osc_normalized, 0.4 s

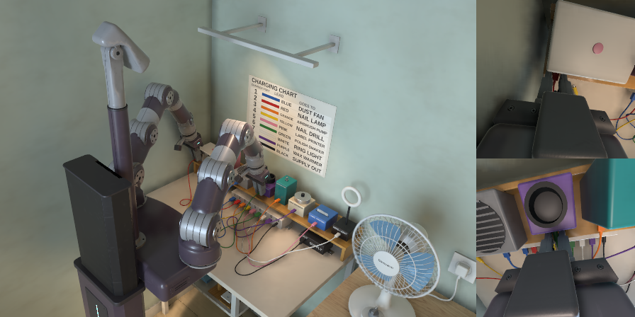R 561 -6 100, 28 0 -96, 0 -100 0, 14. L 551 373 101, 31 1 -95, -1 -100 -1, 16. Base. Camera -642 -956 1154, 64 58 -51, 69 -73 4

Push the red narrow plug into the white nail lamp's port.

[-0.025, -0.002, 0.082, 0.000, 0.000, 0.000, 0.71, -0.028, -0.002, 0.090, 0.004, 0.003, 0.005, 0.68, 0.000, 0.000, 0.000]
